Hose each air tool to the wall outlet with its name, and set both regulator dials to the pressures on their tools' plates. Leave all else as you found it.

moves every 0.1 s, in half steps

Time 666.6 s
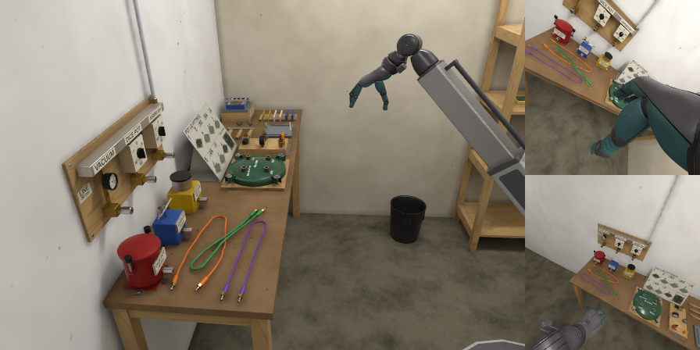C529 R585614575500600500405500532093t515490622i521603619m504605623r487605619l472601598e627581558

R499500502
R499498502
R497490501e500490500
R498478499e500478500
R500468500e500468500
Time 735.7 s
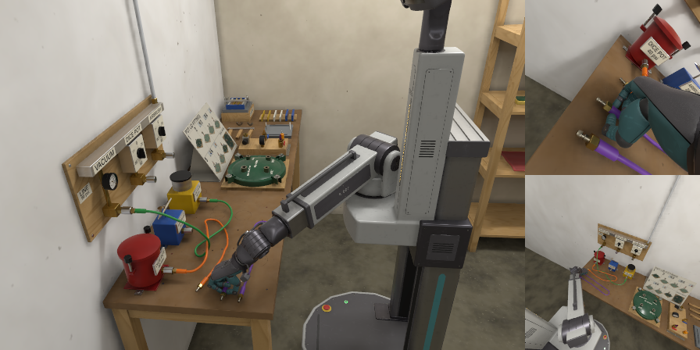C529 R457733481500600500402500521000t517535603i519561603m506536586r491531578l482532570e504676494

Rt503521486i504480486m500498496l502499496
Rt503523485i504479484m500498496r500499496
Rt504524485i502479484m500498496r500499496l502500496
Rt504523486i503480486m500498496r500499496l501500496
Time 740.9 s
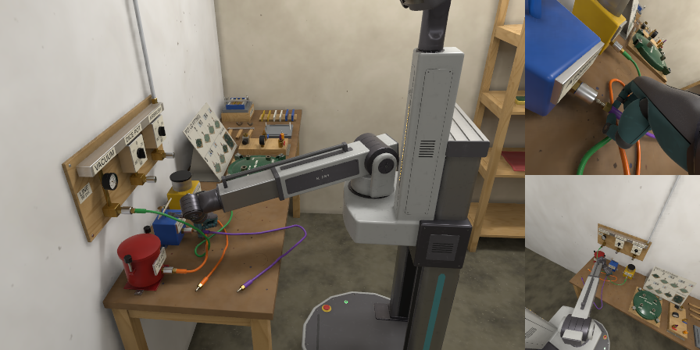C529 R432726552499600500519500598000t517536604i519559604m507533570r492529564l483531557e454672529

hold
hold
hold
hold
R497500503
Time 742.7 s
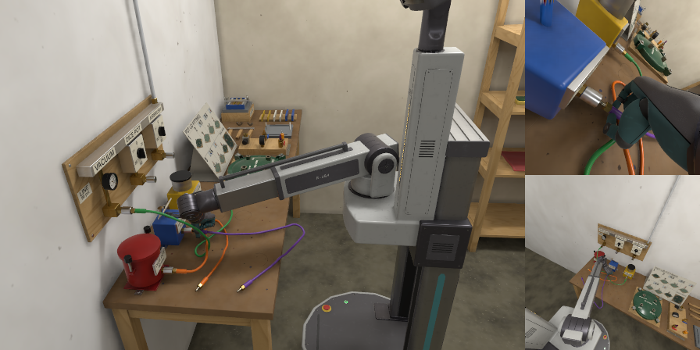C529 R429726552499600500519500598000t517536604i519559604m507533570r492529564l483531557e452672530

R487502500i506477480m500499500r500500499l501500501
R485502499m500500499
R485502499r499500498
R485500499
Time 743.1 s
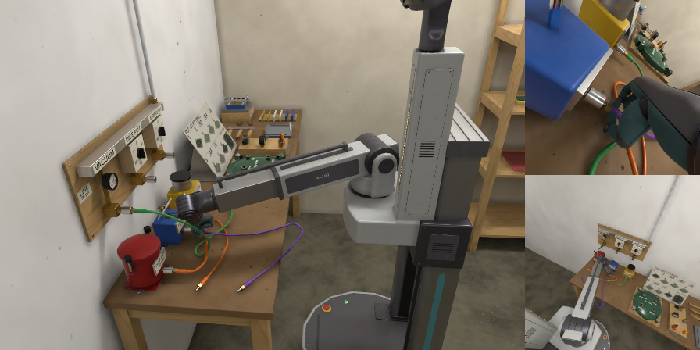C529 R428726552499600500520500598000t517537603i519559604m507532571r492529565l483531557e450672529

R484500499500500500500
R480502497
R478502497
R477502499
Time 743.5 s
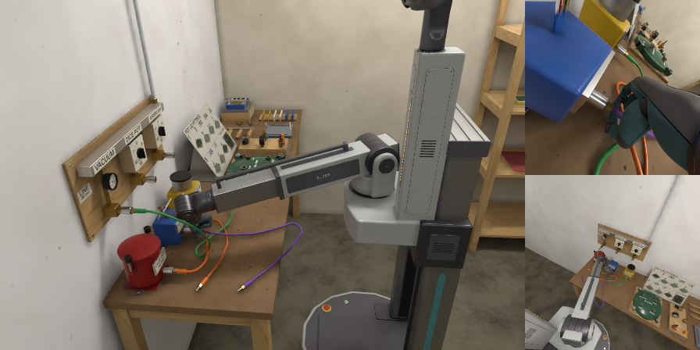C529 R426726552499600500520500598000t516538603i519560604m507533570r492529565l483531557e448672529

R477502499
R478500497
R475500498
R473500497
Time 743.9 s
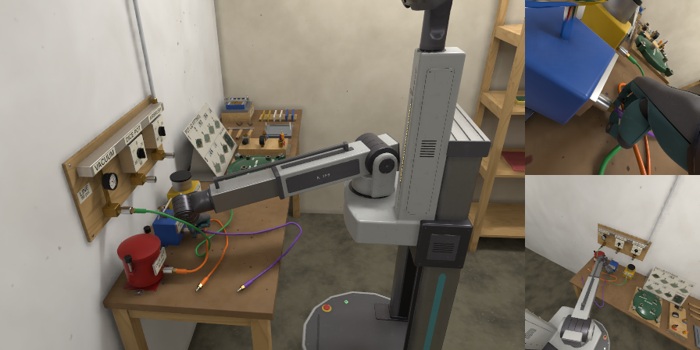C529 R425726552499600500521500598000t514540602i518561605m507533570r492529565l483531557e447672529

hold
R478502497t507522484i507474478m500500499r500500498
hold
hold
R486502497
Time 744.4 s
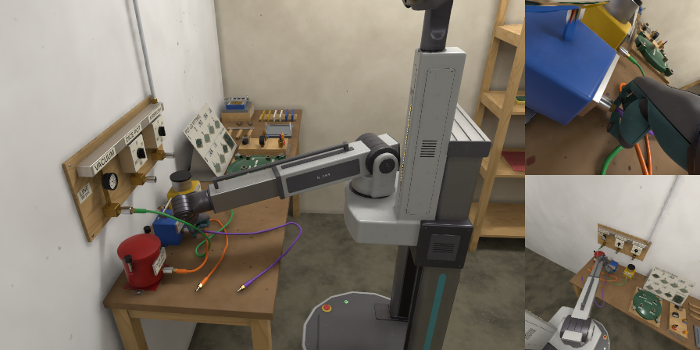C529 R424726552498600500521500598000t513541601i518562605m507533570r492529564l483531557e446673529

R492502499
R497504501
R501504503
R502504501
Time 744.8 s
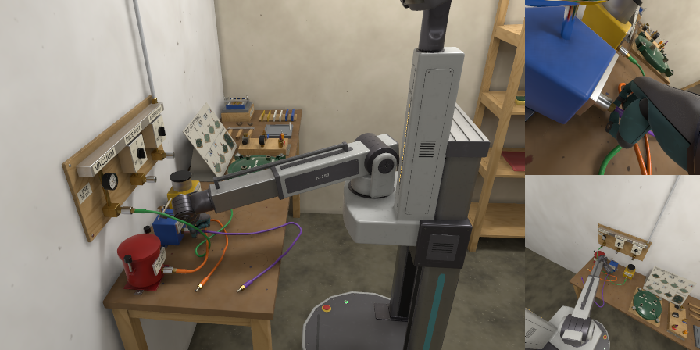C529 R425726552498600500520500598000t515540601i518561604m507533570r492529564l483531557e447672529

R502502501
R502502501
hold
R502502501
hold
Rt504517489i505479485
R499502502t501506497i501492496r500500499l500500501
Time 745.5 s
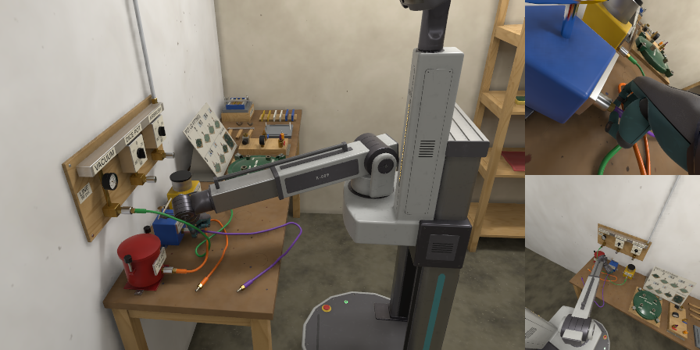C529 R425726552499600500520500598000t515540601i518561604m507533570r492529564l483531557e448672529

R497502501t500499500i500501500r500500501l501500500
R496502501r499500500l501500500
R496502501i500501500r500500499l501500500
Rt500499501r500500499l499500500
R499502502t501497501i500502500l500500501
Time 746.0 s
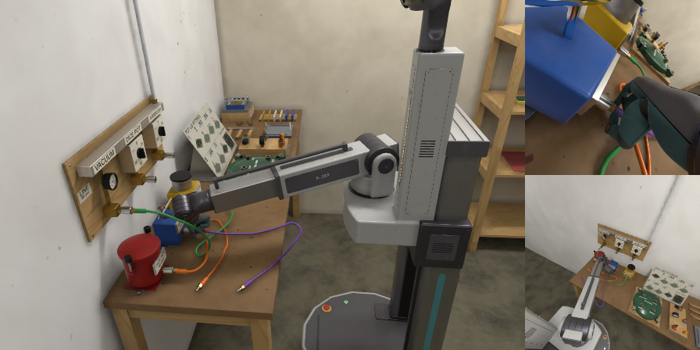C529 R424726552499600500520500598000t515538602i518564605m507533570r492529565l483531557e447672529

R501502503t500495502i499503500l500500501
Rl501500500
Rt501496501i500501500m500500505r500500503l500500502
Ri500499500m500502509l500499506
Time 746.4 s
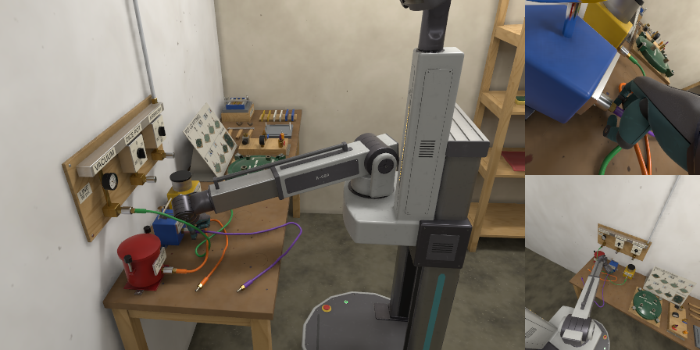C529 R425727552499600500520500598001t515534603i518567605m507533570r492529565l483531557e447672529

R499496502t502498500r499501509l499501507
R506482500m499503509l500500508
R515466501500498500500m499501504l500502508
R528456499500494500500t501499501m499501503r500502505
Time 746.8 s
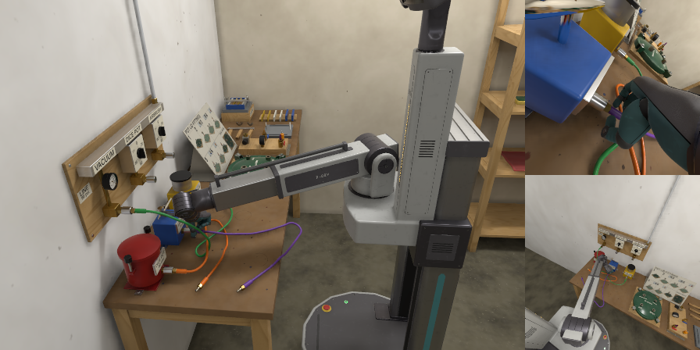C529 R426723552499600500519500598004t517531603i518566605m506535581r492530574l482531566e449669529

R541452497500488500500m500501503r500501503l500502505
R563452489500478500500r500501502l500501502
R584456477500470500500m500501505l500501502
R597472457499466502500i500499500m500501503
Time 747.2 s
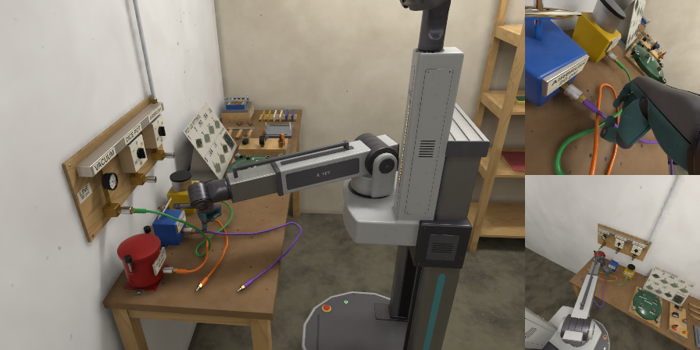C529 R439713549498600500504500600005t518530604i518566605m506536584r492531578l482532569e467660527

R599492438499464502500
R593506424500464500500m500500501l500500501
R586514415500462500500m500500501
R569522407499462502500
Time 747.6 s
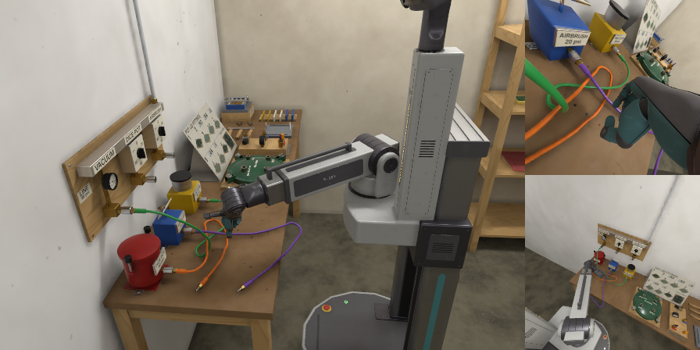C529 R459713532497600500476499597005t518530604i518565605m506536586r492531578l482532570e494660516

R555528398497462501500
R541534391498464499500
R531538390498464499500
R524538392496466499500
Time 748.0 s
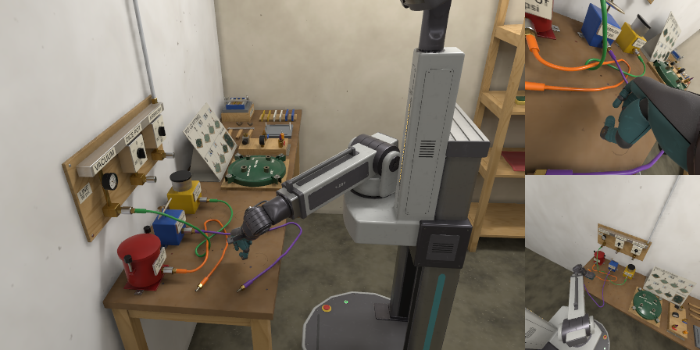C529 R469720509496600499451499587005t518531604i518565605m507536587r492531578l482532570e508666502

R519536399496468499500
R516532415496474501500
R511526430497478501500
R506518449498484499500
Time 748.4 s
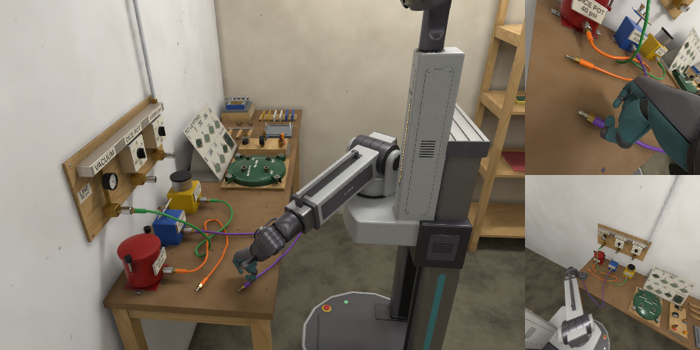C529 R473726490496600498434499575005t518531604i518565605m507536587r492531578l482532570e515671490

R505512466498488499500
R501506484
hold
R497500501
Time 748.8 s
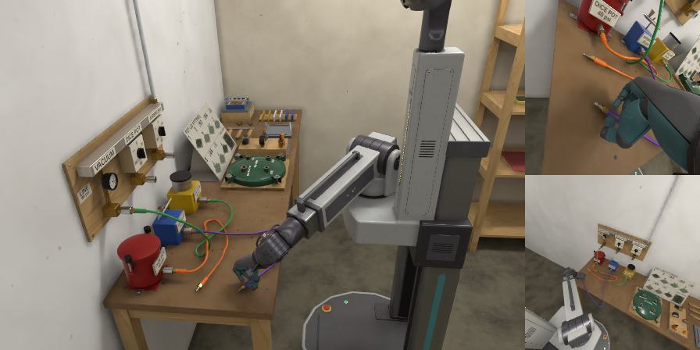C529 R474728485496600497430499571005t518531604i518565605m507536587r492531578l482532570e516673487

hold
hold
R498508506498498499500
R499516508
R500520506500498500500
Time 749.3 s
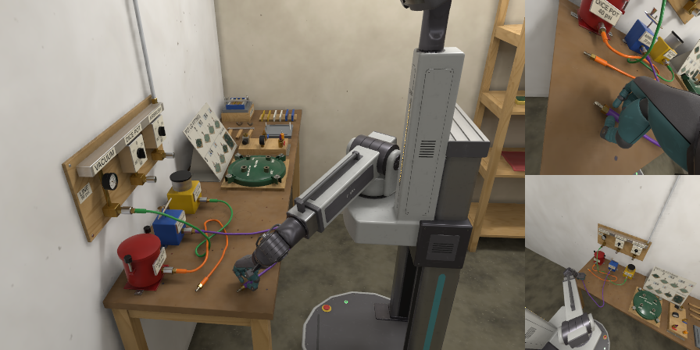C529 R474730486496600496429500571005t518531604i518565605m507536587r492531578l482532570e516674488

R499520504
R497518501
R499514502
R499512502t500502500i500499500
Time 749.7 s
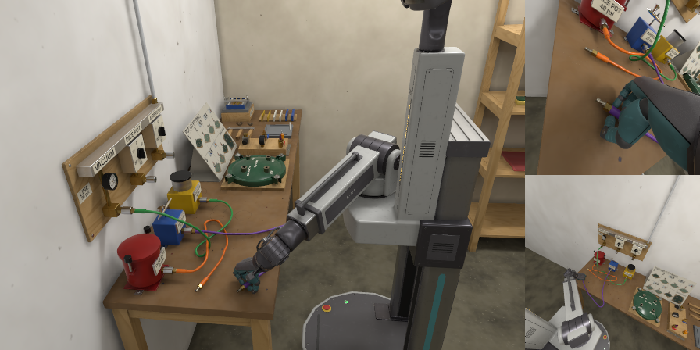C529 R474733486496600496429500570005t518531604i518565604m507536587r492531578l482532570e516676488

Rt500505500i501496500
hold
hold
Ri500497501
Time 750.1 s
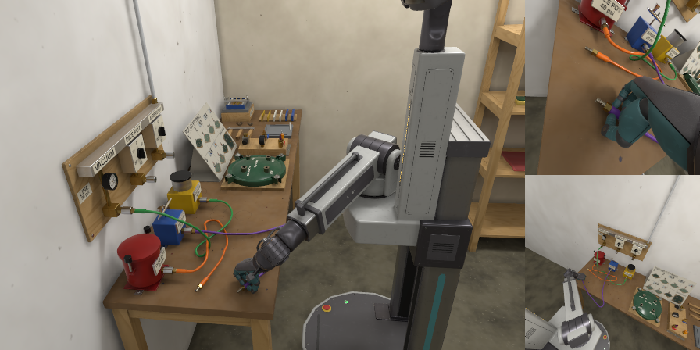C529 R474733486496600496429500570000t518534603i519561603m507536587r492531578l482532570e516677488

Rt500501499i500497499
Rt501511494i502488493m500499497r500499496l501499497
Rt503521488i504480486m500498496l502499496
Rt504523487i505480485m500498496r500499496
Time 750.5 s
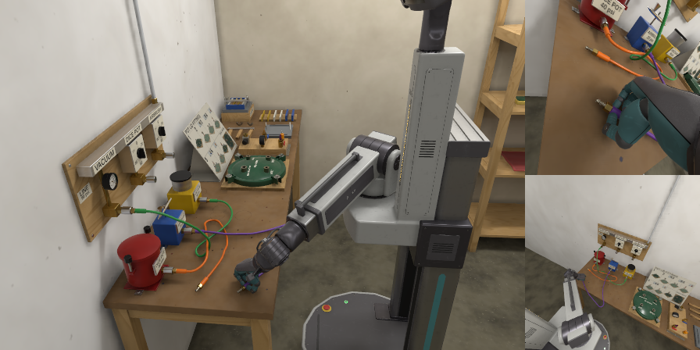C529 R474733486496600496429500570000t517536601i519558601m507535584r492531575l482531567e516677488

Rt504524487i505479485m500498496r500499496l502500496
Rt504523487m500498496r500499496l501499496
Rt503522487i504480486m500499496r500499496
Rt503520488i504481487m500499496r500499496l501499496
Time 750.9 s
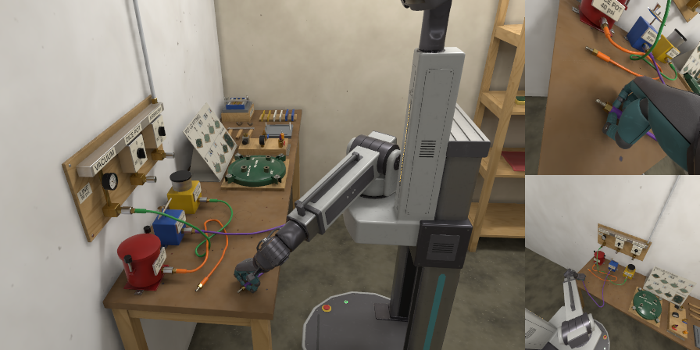C529 R474733486496600496429500570000t518537602i519558602m507533579r492529571l483530563e516677488

Rt503519489i504482488m500499496r500499496l501500496
Rt502517490i503483489m500499496r500499496
R497504503t502515492i503485491m500499496r500499496l500500497
R499494504t502514492i503486491m500499496r500500496
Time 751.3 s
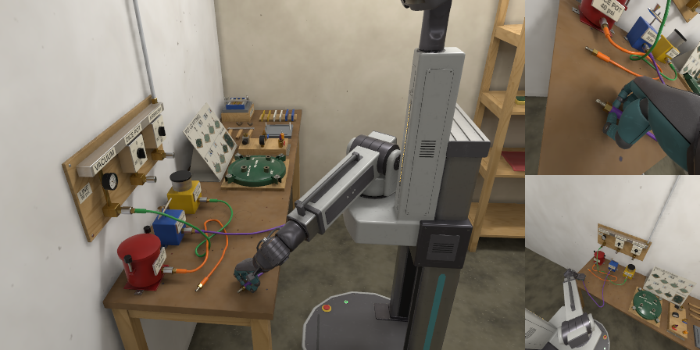C529 R474733486496600496429500570000t517537603i519559603m507532574r492528567l483530558e516677488

R499480504t502513493i503486492m500500496l500501498
R499470508500502500500i503487492r500500497
R499466516500506500500t502511493i503488493m500501498r500500497
R499460534500508500500t501510494i502488493m500501498
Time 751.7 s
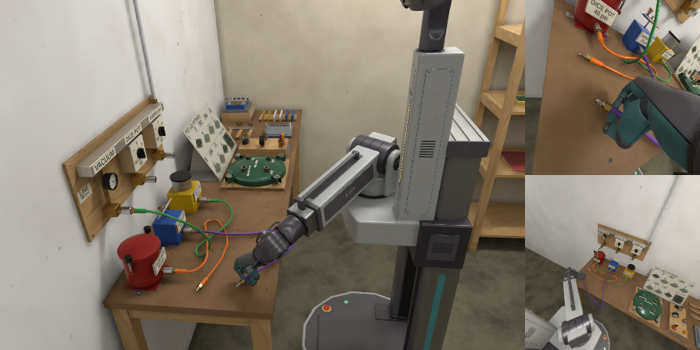C529 R474726488496600496431500572000t518537603i519559604m507532571r492528564l483531556e516672489

R494452549502512501500i502489494
R482444559502516501500t501509495
R469440561502518501500t502508495i497490494
R463436566504520501500i501490494
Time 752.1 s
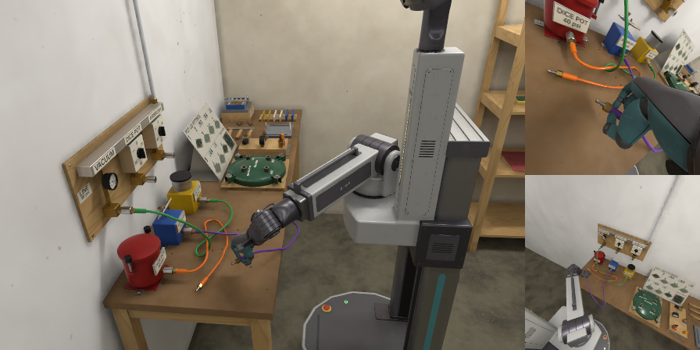C529 R470714501495600498440499580000t518536604i519559604m507533570r492528564l483531556e513663497

R463434572503520503500t502508495i502491494
R464436581503520503500i502491495
R463438591504520501500t501507496
R462444599504520501500t500508495i502490494
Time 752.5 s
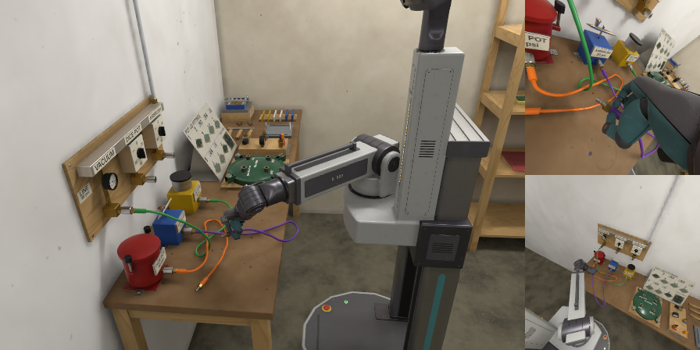C529 R463700519494600500453497588000t518536604i519560604m507533570r492528564l483531556e505652507

R464448608506520502500
R469450612506520502500
R474452614504520501500
R481454614504518501500
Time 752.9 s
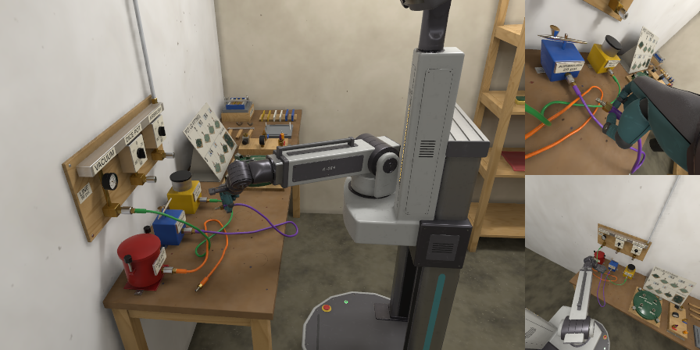C529 R457689543493600503466495594000t518536603i519559604m507533570r492528564l483531556e497644523

R487456614506518502500
R495460614506520502500
R498460613504520501500
R493464609504520501500
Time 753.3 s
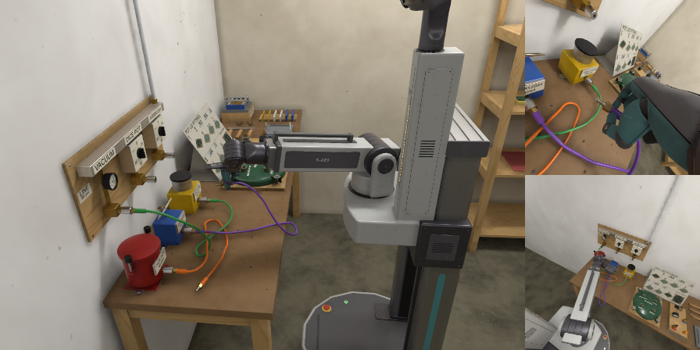C529 R457680567493600506480492598000t518536603i519559604m507533570r492528564l483531556e494637539

R480468603506520502500
R458472594506520500500
R435474586504520499500
R419480578504520501500
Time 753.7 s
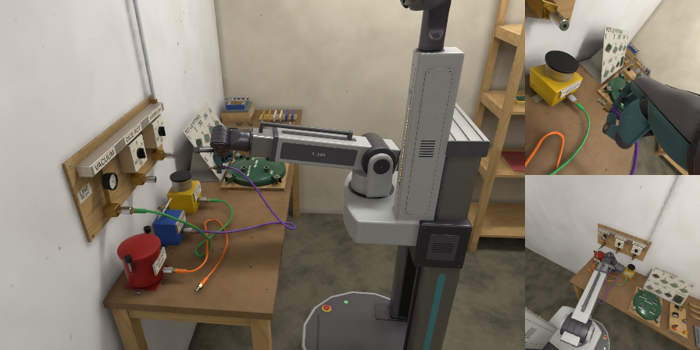C529 R447674587495599510495490599000t518536603i519559604m507533570r492528564l483531556e482632553

R412484574504520501500
R413488566504518499500
R417490559504516499500
R430492544504512501500
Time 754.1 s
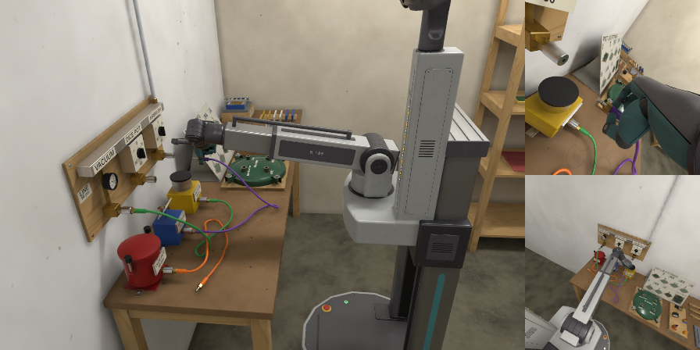C529 R430671600497599513508488599000t518536603i519559604m507533570r492528564l483531556e460629564

R440494533504510501500
R446496522502508501500
R446498516502506501500
R452500511
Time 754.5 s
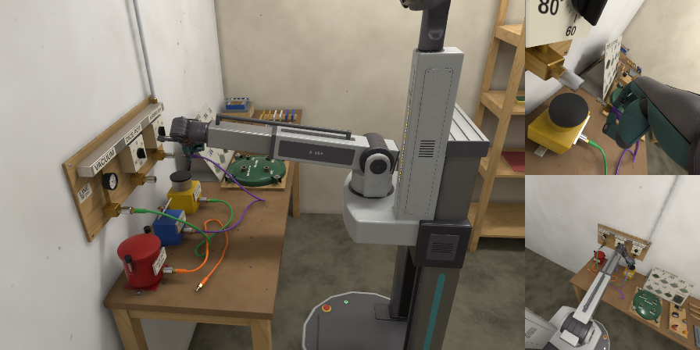C529 R418670605497599514513486598000t518536603i519559604m507533570r492528564l483531556e446628568

R460502507
R478500503
R493500502
hold
hold
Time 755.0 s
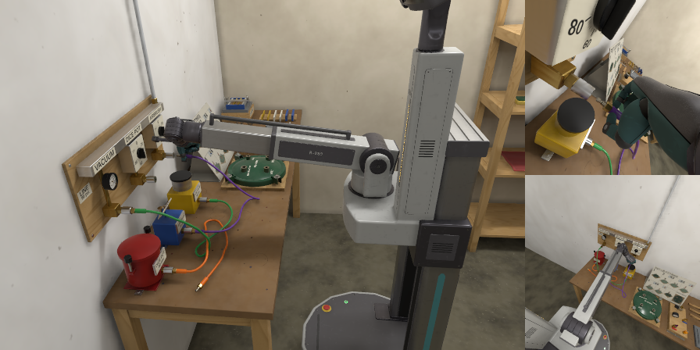C529 R414670606497599515513486598000t518536603i519559604m507533570r492528564l483531556e440628569

hold
R494498500499502497500
R489496501498502493500
R489496503498500493500
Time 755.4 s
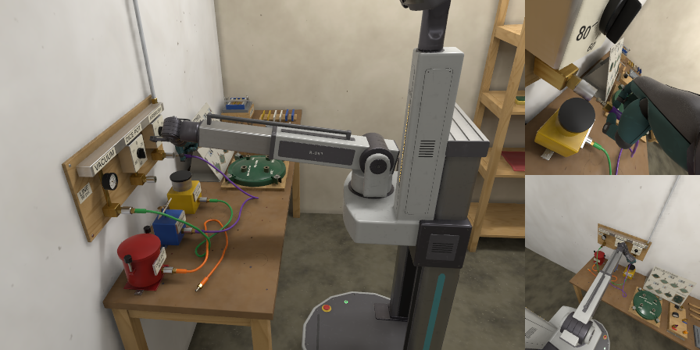C529 R413670605500599514514486598000t518536603i519559604m507533570r492528564l483531556e438628569

R491496503500500494500
hold
hold
hold
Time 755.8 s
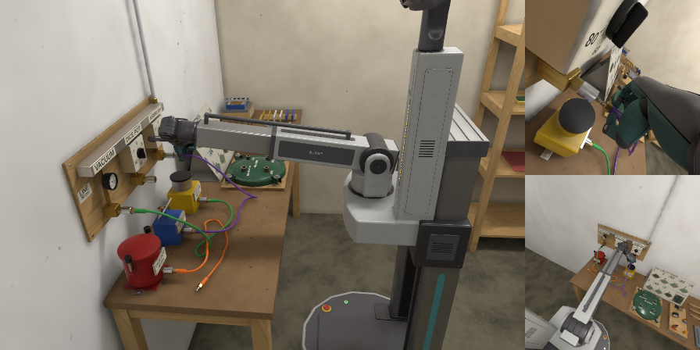C529 R412670605502599514513486598000t518536603i519559604m507533570r492528564l483531556e436627569

hold
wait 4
R497500501
R495500503
R493500502i502489493
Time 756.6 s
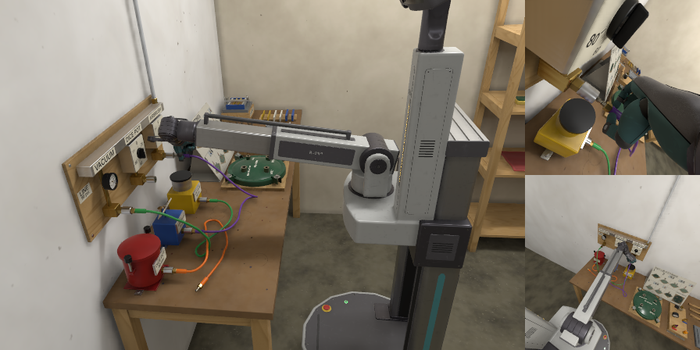C529 R412670606502599514513486598000t518536603i519559604m507533570r492528564l483531556e435627569

R493500502
R495500503
hold
hold
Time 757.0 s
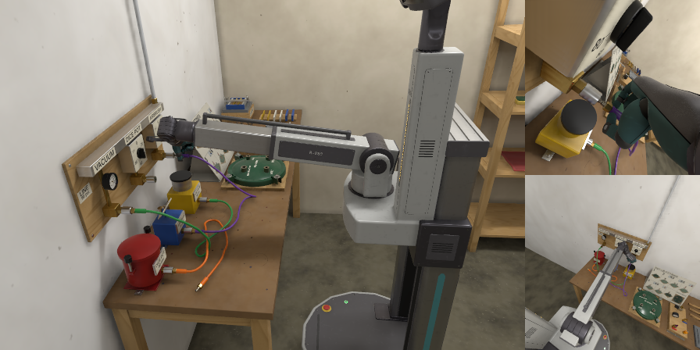C529 R411670606502599514513486598000t518536603i519559604m507533570r492528564l483531556e434627569

hold
hold
R496500501
R491500501t501511494i503487491m500500501r499501499l501500501
R489500501t502519487i505480484m500500502l501500502
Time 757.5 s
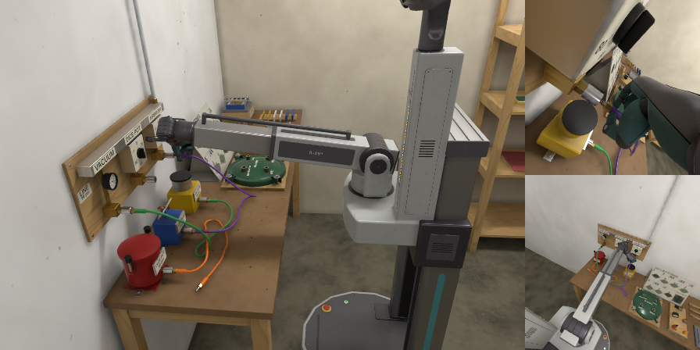C529 R410670606502599514514486598000t518536603i519559604m507533570r492528564l483531556e434627569

R489500501t503523484i506477480m500500501
R487500500t503523483r500500499l501500501
R484502499t504524483i506476479m500500499
R482502498
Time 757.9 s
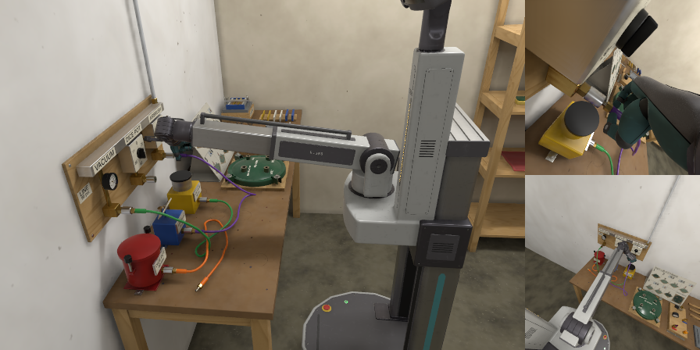C529 R408670606502599514514486598000t517537603i519559604m507533571r492529564l483531557e432627569

R484502499
R484500497
R480502496
R478502497
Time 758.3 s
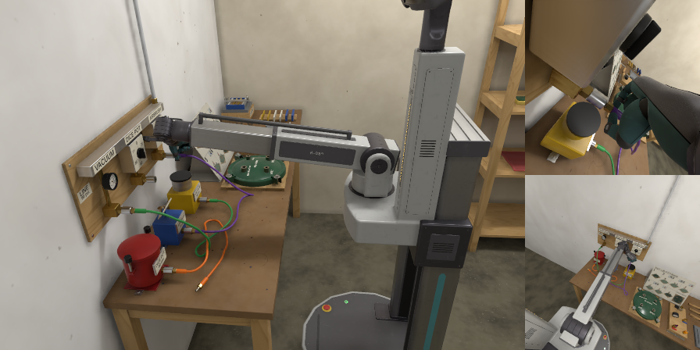C529 R407670606502599514515486598000t516538603i519559604m507533570r492529564l483531557e430628569

R476502496
R474502496
R472502497
R472502495
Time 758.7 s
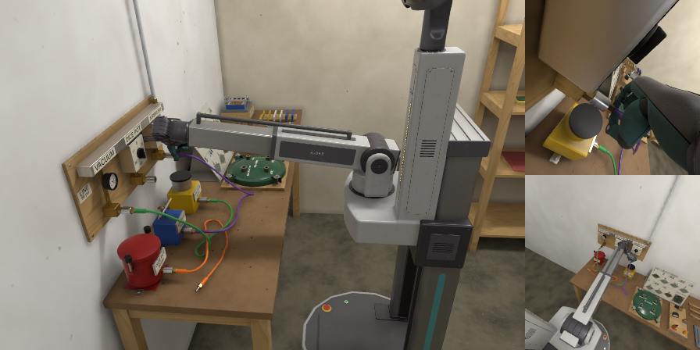C529 R406670606501599514515486598000t514538603i519560605m507533570r492529564l483531557e428628570

R473502493
R473502493
hold
hold
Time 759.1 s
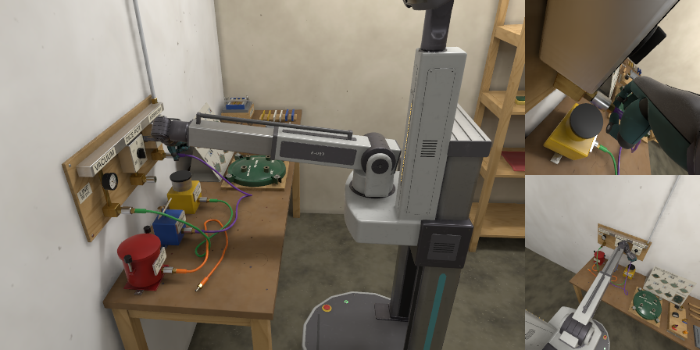C529 R405670606501599514515486598000t514539603i518561605m507533570r492529564l483531557e428628569

hold
R482500496
R491500497
R496500499
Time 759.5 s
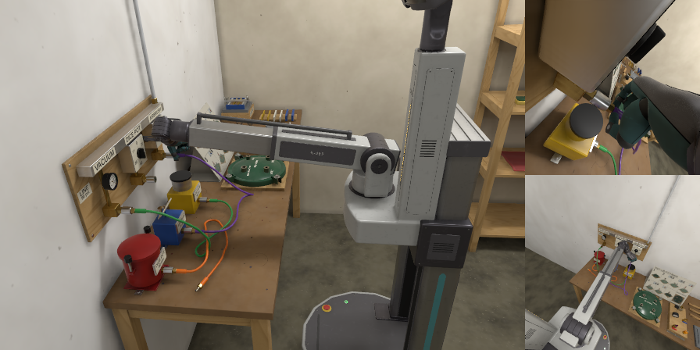C529 R406670606501599514515486598000t514539603i518561605m507533570r492529564l483531557e429628569

R503500499
R504500499
R504500499
hold
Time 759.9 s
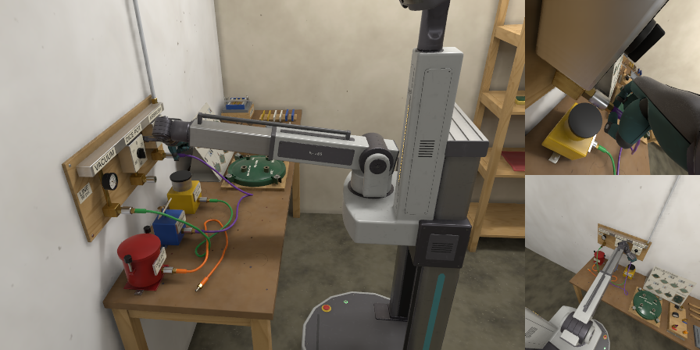C529 R406670606502599514514486598000t516539603i519560604m507533570r492529564l483531557e430627569

hold
R501500498t503518488i504480485
R498500499t501507496i501492496r500500499l500499500
R496500499t500499500i500501500r500500499l499500500
R496500501r499500500l500501500
